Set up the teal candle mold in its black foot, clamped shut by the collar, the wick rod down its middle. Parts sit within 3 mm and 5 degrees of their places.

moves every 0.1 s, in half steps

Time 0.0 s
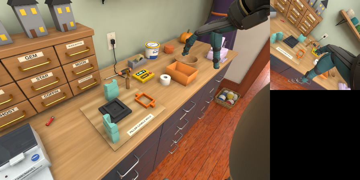C540 R546544339500600500442500581081t513490603i518589604m503590605e526514255

R504502499
B500496501
B500487504
B501473507
B501460511
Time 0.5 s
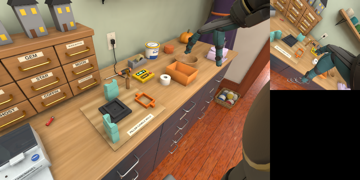C540 R549544342501600500441500581081t513490603i518589604m503590605e530514258

B501450514
B501441518
B501437517
B502437517
B502439516
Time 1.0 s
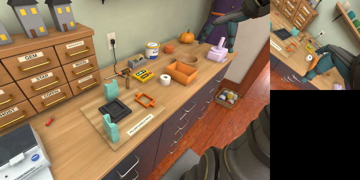C540 R570544365500600500436500577081t513490603i518589604m503590605e552514274

B502444515
B502451514
B502461511
B501473507
B500487504
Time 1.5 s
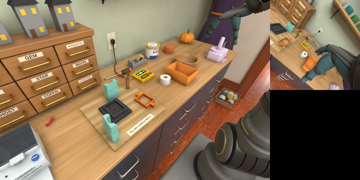C540 R581545379500600500433500574081t513490603i518589604m503590605e569514290

hold
hold
hold
hold
R504502499
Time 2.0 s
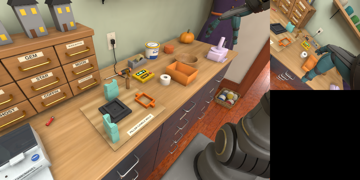C540 R581544379500600500433500574081t513490603i518589604m503590605e570514290

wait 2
R482512499500508500500
R458522501500516500500
R425536502500526500500
R403546504500536500500
R386552506502542501500
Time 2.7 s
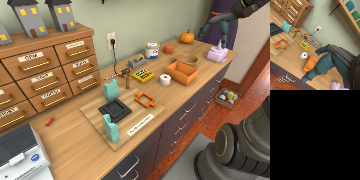C540 R571549380500600500442500582081t513490603i518589604m503590605e567514284

R380556506502544501500
R376558505502546501500
R376560505500546500500
R376560505500546500500
R378558506502546501500
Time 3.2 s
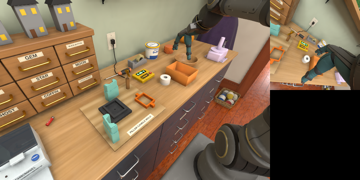C540 R546560382501600499471501596081t513490603i518589604m503590605e563515276

R381560504502546501500
R381560502500546500500t500502501i500498501m500498500
R382562500500546500500t500506501i500496501
R381556502499548502500t500502501i500498501
R378548506503548505500m500499500
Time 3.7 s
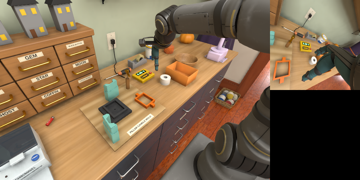C540 R523572383502600498500502600081t513493604i518586605m503588605e560514286

R376544511507548506500
R376548513507546506500t500499500
R375556511505546504500
R373562508504546501500
R374564507502548499500
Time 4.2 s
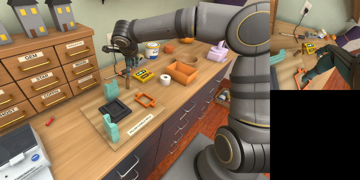C540 R494583386499600499535501594081t513492604i518587605m503588605e559523320

R379562504502546499500
R388560500501544498500
R409552498500536500500
R433542494500526500500
R464526494502516501500
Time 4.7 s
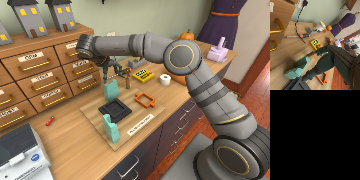C540 R472593388500600499560500580081t513492604i518587605m503588605e533543331

hold
hold
R507502496
hold
hold
R509516496
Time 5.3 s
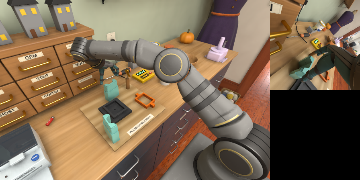C540 R469595388501600500563500578081t513492604i518587605m503588605e529547330

R509530496t500503500i500497500m500497500
R509540498t500505500i500495500m500495500
R509540498t500506500i500495500m500495500
R509528498t500505500i500495500m500495500
R509516496t500506500i500495500m500495500
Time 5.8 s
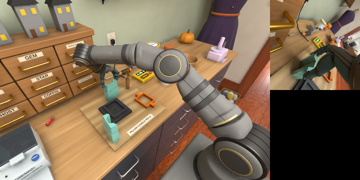C540 R469601388501600500563500578072t513497604i518581605m503583605e529548331

Rt500506500i500495500m500495500
Rt500501500i500499500m500495500
Rt500502500i500499500m500499500
Rt500516501i500490501m500496500
Rt501530498i499481500m500492500
Rt502540493i499474498m500487499
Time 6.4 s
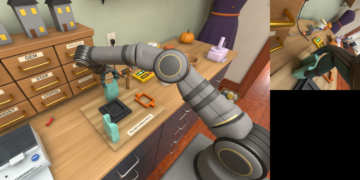C540 R469602388500600500563500578063t513502605i518578605m503579605e529548331

Rt502538493
Rt502538493m500486499
Rt502537493
hold
R510504494
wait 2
R508504494
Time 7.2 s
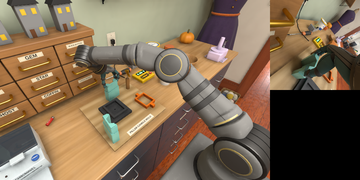C540 R469602388500600500563500578063t513503605i517578605m503578605e529548331

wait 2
R507480491499496502500e482526503
R504456487500490500500e488514499
R499434473498468499500e505486495
R491428456498442499500t502538492i500472497m501485498e525462490
R485442442496420499500
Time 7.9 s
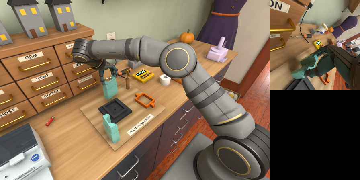C540 R468594385501600499551500586060t513504605i517577605m503577605e533542330

R485460434494408498500
R495476434494402498500
R509484436494400500500
R529486442492400500500e587460499
R544488446491402502500e595470501
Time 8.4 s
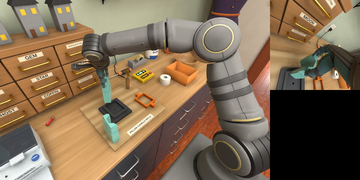C540 R467588372503600497486504599060t513504605i518576605m504577605e550528326

R555494451491404502500e597484508
R557504458491410502500e591500517
R548522468493432502500
R534534480495456503500
R520530489497478503500
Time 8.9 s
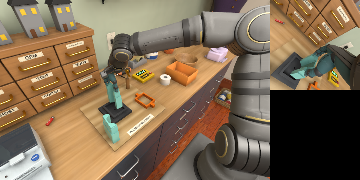C540 R476590365506600495437508578060t513504605i518576605m504577605e569524324

R510518492498490501500
hold
hold
hold
R506496500
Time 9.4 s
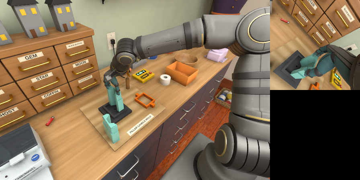C540 R477593364506600494432509573060t513504605i518576605m504577605e570525325

Rt504538492m499485498
hold
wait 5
R505496497
hold
hold
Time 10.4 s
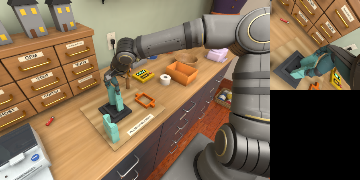C540 R477593364506600494432509573060t514504605i518576605m503577605e570525326

R505488495502498501500
R504484493504496499500
R504490493
R504500495504498499500t501538492
R504508499
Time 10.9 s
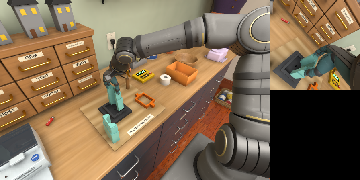C540 R477592364507600496431508572060t514504605i518576605m503577605e570524325

R504508501
R503506503
R501502502
R502502501
R506504500501500502500
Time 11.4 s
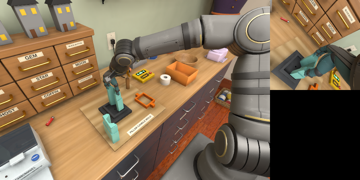C540 R476594365507600496431508572060t513504605i518576605m503577605e569525325

R511508497505500505500
R516510494508500508500
R519510491511500511500
R521508491511500511500
R517504492e498504508
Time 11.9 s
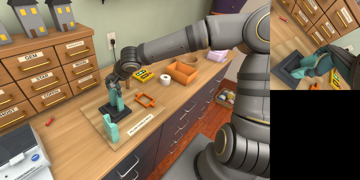C540 R478596364502600502431500573060t513504605i518576605m503577605e570522321

R510502494e495512519
R507500496
R505498495
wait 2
Rt501520499i499486500m500493500
Rt501500500i500499500m500499500
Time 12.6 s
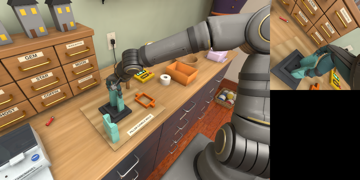C540 R479597364501600503431499573061t513503605i518576605m503577606e571522320

Rt500499500i500501500m500501500
Rt500499500i500502500m500502500
Rt500499500i500502500m500503500
Rt500499500i500503500m500503500
Rt499491499i500508500m500508500
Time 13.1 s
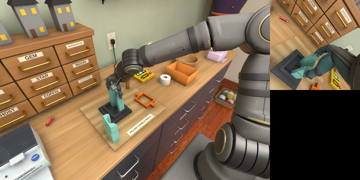C540 R479597364501600503431499573067t513500605i518579605m503580606e571522320

Rt499490499i500509499m500509500
Rt500492499m500506499
Rt500497500i500501500
R505482495
R506462493t500501500
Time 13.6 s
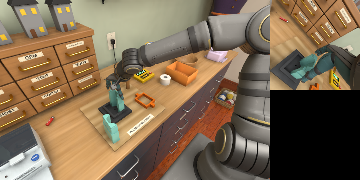C540 R478596364501600503431499572081t513491604i518587605m503588605e571522320

R507448473499502502500
R506452440498506501500e499492487
R504466402498512501500e493486473
R501486376498514501500e483482464
R502502364496516501500
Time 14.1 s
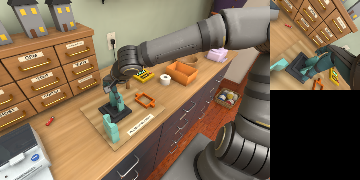C540 R478589349501600502436499577081t513492604i518587605m503588605e573519313

R502512364496516501500
R504520381496514501500
R506528410
R510530443
R512522470498502499500
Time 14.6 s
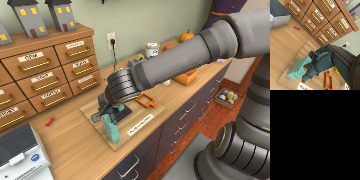C540 R476593330500600500441500581081t513492604i518587605m503588605e570516306

R513512485
hold
hold
hold
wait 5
R514516495
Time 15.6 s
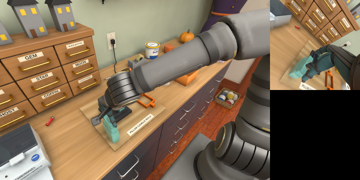C540 R476594329500600500442500581081t513492604i518587605m503588605e569516305

R514528495t500502501i500497501m500496501
R513536497t500504501i500495501m500494501e461496475
R510534494i500495500e462496473
R516528496501502498500t500504500m500495500e460494450
R516510494501504498500t500504500i500497500m500496500e479502494
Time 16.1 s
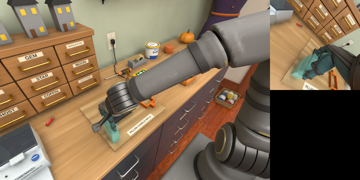C540 R476602329501600500442501582071t513497605i518581605m503581606e564515300

R520500495502500501500i500496500m500496500e486498475
R518490497499502502500t500504500i500495500m500495500e502504530
R519494497499498502500e493498488
R516490494498502499500t499500500i500501500m500500499e500504529
R520494495502500501500t500514501i500493501m500497500e493500488
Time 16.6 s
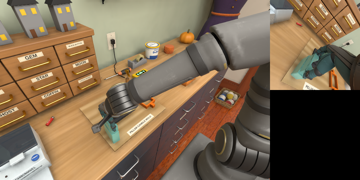C540 R476602329501600500443501582067t513498604i518578605m503578605e562514298

R518490495500502500500t501528499i500483500m500492499e502506532
R519492497502498501500t502538496i499476499m500487499e495500495
R518490497498504499500e500506537
R504494476502488499500t502536495i499475498m501486499e486500492
R491490456506476500500e479498455
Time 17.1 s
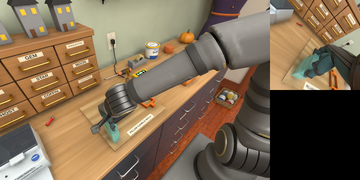C540 R475602328502600500441501581063t513502605i517577606m503578605e562515298

R497490451501484502500e479496432
R528490512499508504500e493500467
R538490529
hold
hold
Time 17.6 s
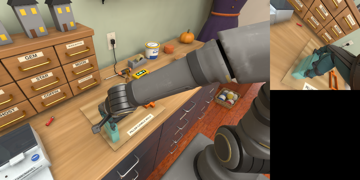C540 R476602329501600501442500581063t512502605i517577606m504577605e560514286

hold
hold
R519470497
R515446504
R505422526499496498500
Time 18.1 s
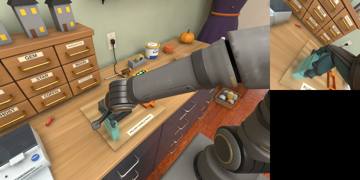C540 R476598330501600501442500582063t513502605i517577606m504577605e560515281

R494414552495490495500
R482424588494486492500
R475444613494484490500e495520704
R478476623496484491500e490538717
R486502617496488493500e485552691
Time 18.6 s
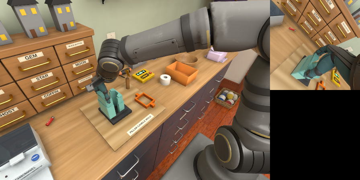C540 R470586349507600497435507575063t513502605i517577606m504577605e561515301

R501526587497492495500t504536495m500486499
R510538553
R514530525
hold
hold
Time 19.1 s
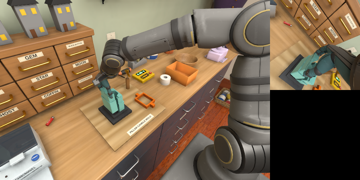C540 R470592359509600496433509574063t515502605i517577606m503577606e560520315

Rt500536495i500476498
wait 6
R507496498
hold
hold
hold
R509502498501498498500
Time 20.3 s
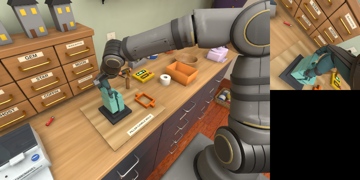C540 R470592359509600496433509574063t514502605i518577606m503577606e560520315

R512508501501496498500
R514510502
R513508504
R510506503t500536495m500487498
R508506502
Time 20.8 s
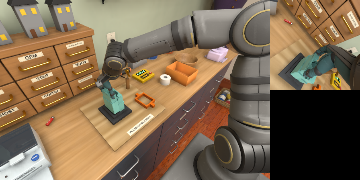C540 R472594359510599497432509573063t514502605i518577606m503577606e560520315

R504506501
R503504503
R503504503499500502500
R506504500501500504500
R510508494504500507500
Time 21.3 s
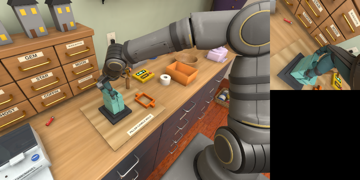C540 R471595360510599497432509573063t513502605i518577606m503577606e560520316

R513510491505500512500
R515512490507500512500
R517510490506498514500
R515506492
hold
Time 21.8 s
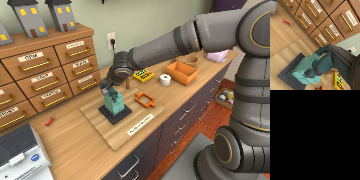C540 R473598359502600501431501573063t513502605i518577606m503577606e561518311

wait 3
Rt500518500i500488500m500493500
Rt500499500i500499500m500499500
R507494498i500501500m500501500
Rt500499500i500502500m500502500
Rt499499500i500502500m500502500
Rt499498500i500502500m500503500
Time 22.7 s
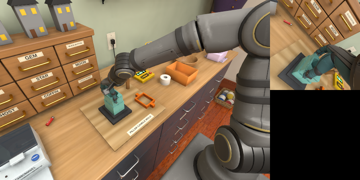C540 R473598359501600501431500572068t514499605i518579606m503580606e561518310

Rt499494500i500507500m500508500
hold
Rt500496499
Ri500501500
R507484498
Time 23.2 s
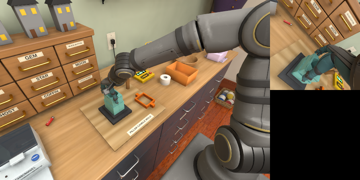C540 R473598359501600501431500572081t513493604i518587605m503587606e561518310

R509460498499502502500t500499500
R520438501499514502500
R541428509499536502500
R563442520500560500500
R581474531500580500500
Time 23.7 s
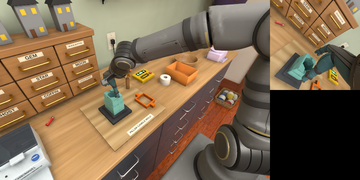C540 R477589361501600501444500583081t513492604i518587605m503587606e562515302

R591504538499594502500
R596526541501600502500
R598536544501602502500
R598540544502602501500
R598544544502602501500e483530597
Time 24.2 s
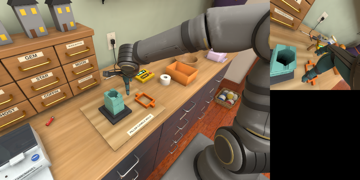C540 R493592369500600500501500600081t513492604i518587605m503587606e561515302

R596550543500602500500
R589562539500594500500
R574576533500578500500
R556582522500558500500
R536578512502536501500
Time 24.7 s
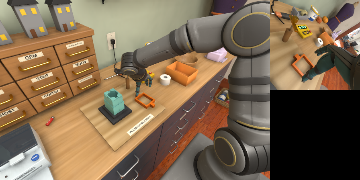C540 R511606378500600499565501576081t513492604i518587605m503587606e558521317

R519560505
R510538501
R505516497500502500500
hold
R502500499
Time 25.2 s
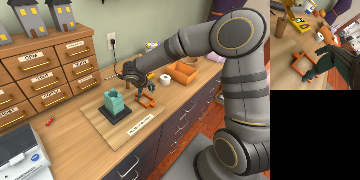C540 R513614379500600500570500571081t513492604i518587605m503587606e556523321

R502500499
R502502499
R503516497
R503530497t500503500i500498500m500498499
R503542497t500505500i500496500m500496499e483534545
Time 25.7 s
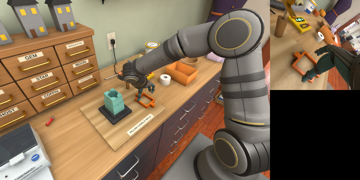C540 R513616379500600500571500571081t513493604i518586605m503587606e556524322

R501542498t500506500i500496500m500496500
R502530499t500505500i500495500m500494500
Rt500506500i500495500m500494500
R503506497t500506500i500495500
Rt500501500i500499500m500495500
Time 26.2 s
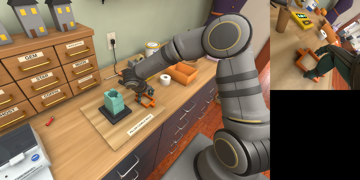C540 R513621379500600500571500571066t513500604i518579605m503579605e555527326

Rt500507500i500496500m500498500
Rt501522500i500487501m500493500
R502500499t502536496i499478500m500489500
Rt502539494i499476499m500487499
Rt502538493i499475498m501486499
hold
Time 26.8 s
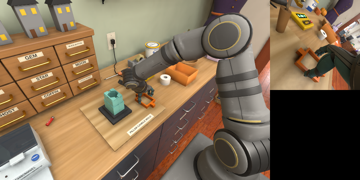C540 R513621379500600500571500571063t513503605i518578605m503578605e555527326

Ri500474498
hold
R501502498
hold
hold
hold
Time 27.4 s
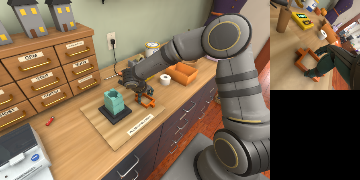C540 R513621379500600500571500571063t512503605i519578606m504578605e555527326

R503480497
R501456496
R495426495
R486406490
R471396484501502502500
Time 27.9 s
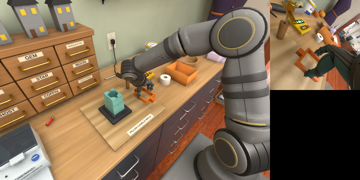C540 R511610378500600500571500571063t512503605i519578606m504578605e556523321

R457394476501502504500
R439400466500502506500t504538493i498475498m499486499e481506503
R426408461500502506500e471516515
R413418455502502507500e460524526
R406426451502502507500
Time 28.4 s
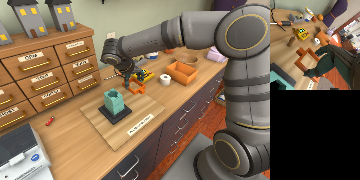C540 R497590371496600502572502570063t514503605i517578605m503578605e554521316

R402436450502502507500
R404448451502502509500
R417482456502502507500
R435516465502502507500
R461542477t501538493
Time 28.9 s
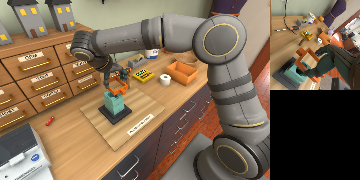C540 R480584363492600503573504569063t514503605i517578605m502578605e544526318

R480550488
R495538495
hold
hold
hold
